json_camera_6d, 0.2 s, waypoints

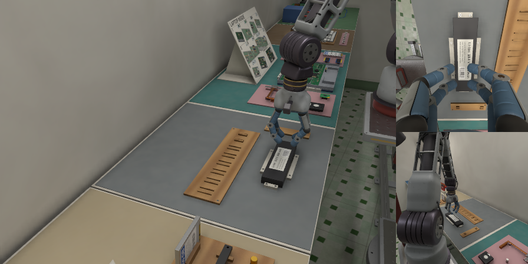R 251 15 980, 0 87 48, -93 -19 33, 23, tips 18 -21 146, 18 18 145, -18 18 146, -18 -18 146. Base. Camera 583, 0 -87 -49
{"arm": {"position": [0.251, 0.015, 0.980], "rotation": [-0.380, 0.448, -0.809, -0.925, -0.185, 0.332], "gripper": 0.023, "thumb": [0.018, -0.021, 0.146], "index": [0.018, 0.018, 0.145], "middle": [-0.018, 0.018, 0.146], "ring": [-0.018, -0.018, 0.146]}, "base": [0.000, 0.000, 0.000]}

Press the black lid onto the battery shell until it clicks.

{"arm": {"position": [0.268, -0.019, 0.970], "rotation": [-0.380, 0.450, -0.808, -0.925, -0.184, 0.333], "gripper": 0.039, "thumb": [0.018, -0.028, 0.147], "index": [0.018, 0.028, 0.147], "middle": [-0.018, 0.028, 0.147], "ring": [-0.018, -0.028, 0.146]}, "base": [0.000, 0.000, 0.000]}
